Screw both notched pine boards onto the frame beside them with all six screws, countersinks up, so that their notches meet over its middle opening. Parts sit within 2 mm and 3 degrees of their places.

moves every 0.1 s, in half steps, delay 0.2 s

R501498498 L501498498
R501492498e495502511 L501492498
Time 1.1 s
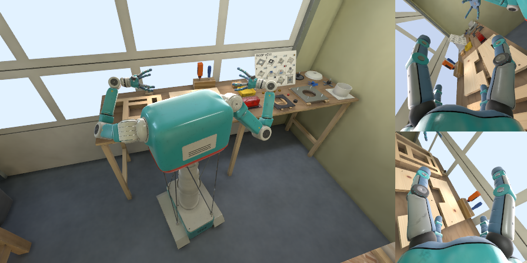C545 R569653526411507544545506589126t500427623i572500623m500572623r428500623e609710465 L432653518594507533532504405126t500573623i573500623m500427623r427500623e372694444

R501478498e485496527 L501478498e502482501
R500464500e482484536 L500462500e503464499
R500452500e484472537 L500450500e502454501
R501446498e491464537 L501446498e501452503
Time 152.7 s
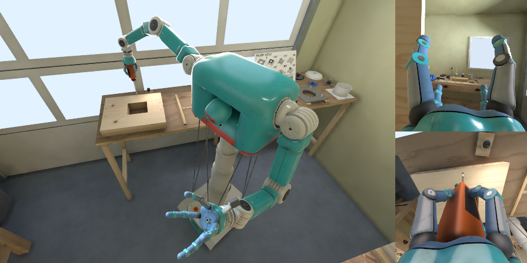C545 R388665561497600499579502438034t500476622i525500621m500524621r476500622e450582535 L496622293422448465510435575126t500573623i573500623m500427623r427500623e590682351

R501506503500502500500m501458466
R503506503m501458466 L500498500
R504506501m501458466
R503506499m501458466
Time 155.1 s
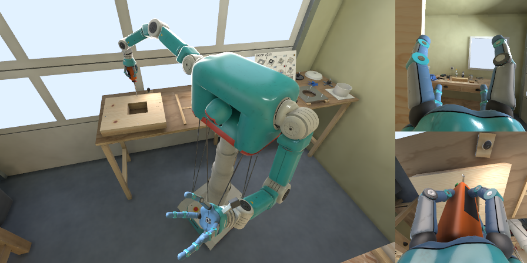C545 R387668562497600500578502438034t500476622i524500621m500524621r476500622e449584535 L496622293422448465510435575126t500573623i573500623m500427623r427500623e589682351

hold
hold
hold
hold
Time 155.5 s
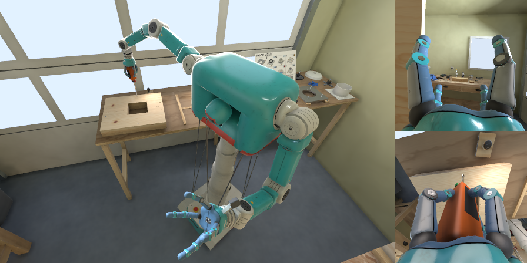C545 R387668562497600500578502438034t500476622i524500621m500525621r476500622e449584535 L496622293422448465510435575126t500573623i573500623m500427623r427500623e589682351

hold
hold
hold
hold
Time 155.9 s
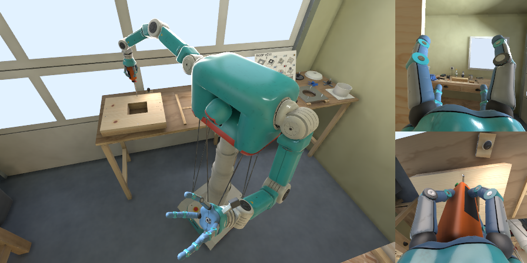C545 R387668562497600500578502438034t500476622i524500621m500524621r476500622e449584535 L496622293422448465510435575126t500573623i573500623m500427623r427500623e589682351

R501498498
hold
R498498499
R497496501
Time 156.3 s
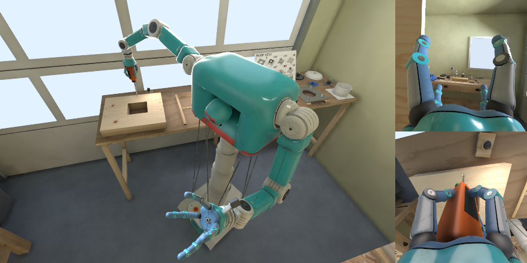C545 R387668562497600500578502437034t500476622i524500621m500525621r476500622e449584535 L496622293422448465509435575126t500573623i573500623m500427623r427500623e589682351

R497496501
R498496499
R498494499
hold
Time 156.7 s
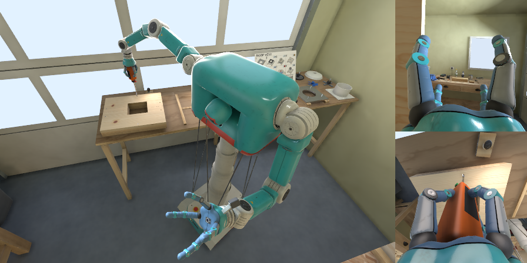C545 R387668562497600500578502437034t500476622i524500621m500524621r476500622e449585535 L496622293422448465509435575126t500573623i573500623m500427623r427500623e589682351

R500492500
R503488499
R503486497
R505486497
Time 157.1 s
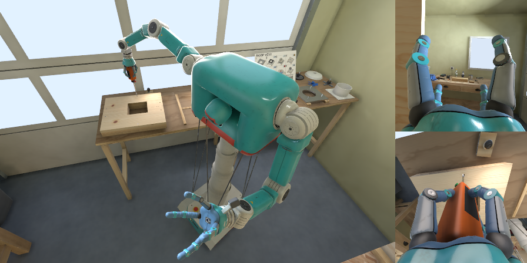C545 R386668561497600500578502438034t500476622i524500621m500524621r476500622e449585535 L496622293422448465509435575126t500573623i573500623m500427623r427500623e589682351

R506486495
R505486497
R503490497
hold
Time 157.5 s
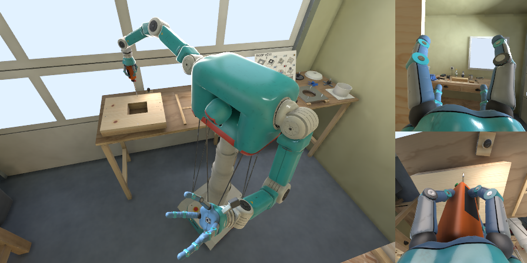C545 R387666561497600500578502437034t500476622i524500621m500524621r476500622e450582535 L496622293422448465509435575126t500573623i573500623m500427623r427500623e589682351

hold
hold
R500496500
R499502497
